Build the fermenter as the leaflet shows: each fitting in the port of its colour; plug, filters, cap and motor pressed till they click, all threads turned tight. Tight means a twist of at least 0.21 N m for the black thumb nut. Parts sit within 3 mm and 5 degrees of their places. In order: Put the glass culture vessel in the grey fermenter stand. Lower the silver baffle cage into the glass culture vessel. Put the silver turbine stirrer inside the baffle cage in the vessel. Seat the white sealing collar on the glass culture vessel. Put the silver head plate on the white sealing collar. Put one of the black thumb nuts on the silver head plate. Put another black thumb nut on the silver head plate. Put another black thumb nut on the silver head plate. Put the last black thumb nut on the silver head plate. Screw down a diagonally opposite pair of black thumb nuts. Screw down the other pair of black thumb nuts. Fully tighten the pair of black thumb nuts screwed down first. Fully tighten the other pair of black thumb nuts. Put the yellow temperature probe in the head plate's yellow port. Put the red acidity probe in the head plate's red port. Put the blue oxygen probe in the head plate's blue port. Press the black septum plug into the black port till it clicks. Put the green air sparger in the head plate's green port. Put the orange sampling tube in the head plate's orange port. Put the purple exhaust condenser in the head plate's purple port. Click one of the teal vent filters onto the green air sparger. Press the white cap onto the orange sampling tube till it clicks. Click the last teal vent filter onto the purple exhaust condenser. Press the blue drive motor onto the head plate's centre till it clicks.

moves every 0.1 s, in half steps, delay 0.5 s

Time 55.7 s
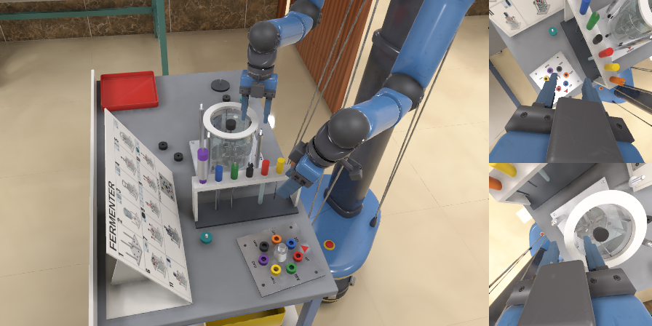C546 R521692478498598483401501512050e558655557 L538685410463592515539500592050e608652461

R433498574492506503500 L529528486500464489500
R433498574492506503500 L528528488501464487500
R433498574492506503500 L528526488501466487500
R431500576492508503500 L528528488503466489500
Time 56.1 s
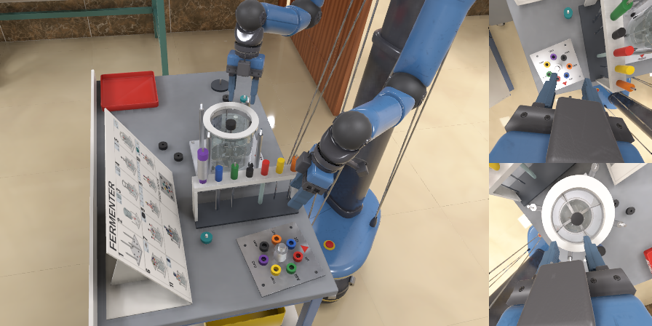C546 R508686493497597476401501517050e559656566 L545692406469595503509499600050e612654466

R431500576490508505500 L528528488504464490500
R433498574490506505500 L529526489504464490500
R440498567492506503500 L528524491504468490500
R446496557494506503500 L524520492503472491500
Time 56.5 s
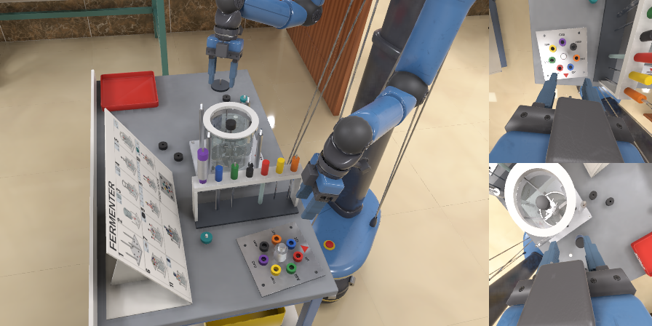C546 R493686509494595469402501521050e560656569 L551698403477597496481500598050e613654468

R459498544496504502500 L518516492503478494500
R473498529 L513512495501484496500
R486500515499502501500
R496500504
